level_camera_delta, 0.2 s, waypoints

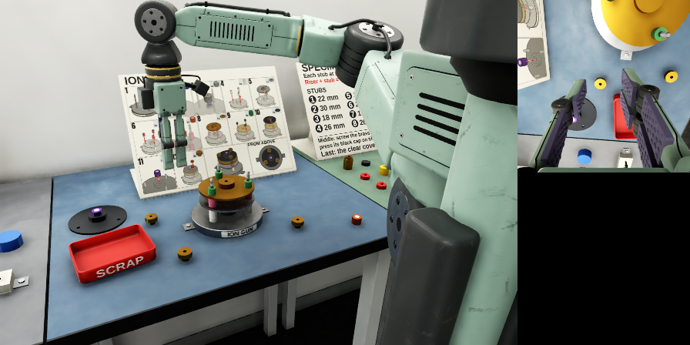R -173 270 698, -1 100 1, 50 1 -86, 41. Base. Camera 418, 0 40 92, 100 -1 0

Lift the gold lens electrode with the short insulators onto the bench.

R559501503499504499500 B500500500
